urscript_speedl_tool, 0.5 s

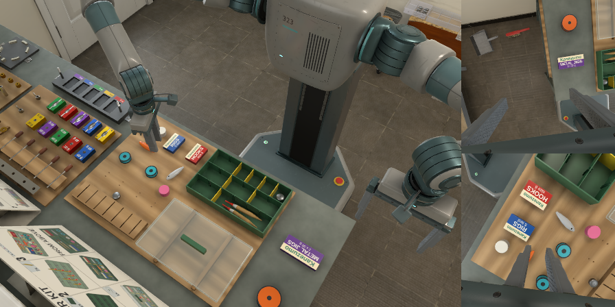R -246 974 726, 2 100 0, -17 0 -99, 30. L 333 794 355, 0 100 0, -82 0 57, 128. Base. Camera 1053, -1 82 57, 100 1 0

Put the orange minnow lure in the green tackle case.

speedl(in_tool([-0.090, -0.031, 0.050, -0.01, -0.01, 0.64]), a=5) # right
rq_move(195) # right
speedl(in_tool([0.000, 0.001, 0.000, 0.00, 0.00, 0.00]), a=5) # left
rq_move(0) # left
set_base([0.000, 0.000, 0.000])
